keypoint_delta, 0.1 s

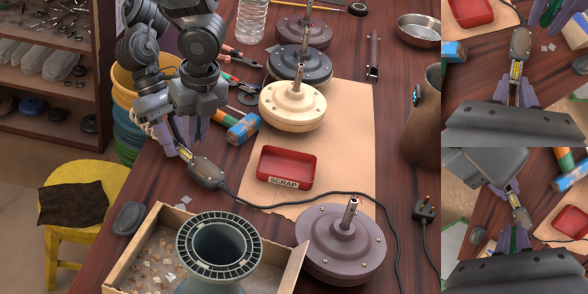R 14 673 787, 0 100 0, 89 0 45, 13. L -18 761 847, 44 77 -47, -73 0 -68, 25. Camera 782, 6 66 75, 100 -9 0

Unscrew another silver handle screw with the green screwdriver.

R500497500510501509491501490 L500500500518500517482500483
